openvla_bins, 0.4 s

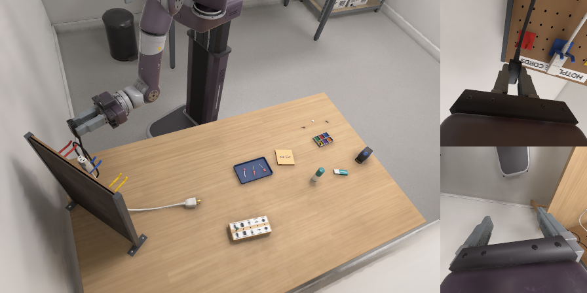R -358 -552 1052, -12 55 83, 67 66 -34, 94. L -384 -54 796, -72 53 -44, 68 66 -32, 23. Base. Camera 1873, 12 -55 -83

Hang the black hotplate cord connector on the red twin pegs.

128 128 128 128 128 128 255 117 143 118 126 128 129 0 128 128 128
